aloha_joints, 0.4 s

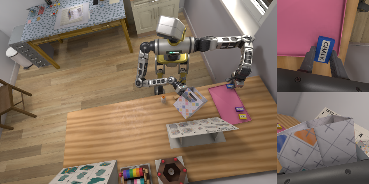R joints 44 15 -67 116 -20 -45 19, 461 123 157, 75 66 6, 46 -58 67, 80. L joints 120 99 -114 117 -91 97 -68, 309 443 56, 0 -1 -100, -100 -6 0, 31. Torso joints 335. Base. Camera 894 -71 1178, -42 -17 -89, -7 98 -16
[2.095, 1.720, -1.986, 2.040, -1.586, 1.693, -1.178, 0.28, 0.775, 0.260, -1.178, 2.020, -0.350, -0.789, 0.327, 0.73, 0.335, 0.000, 0.000, 0.000]

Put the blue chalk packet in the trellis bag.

[2.182, 1.611, -1.803, 2.048, -1.336, 1.784, -0.856, 0.26, 0.775, 0.260, -1.178, 2.021, -0.351, -0.789, 0.327, 0.71, 0.335, 0.000, 0.000, 0.000]
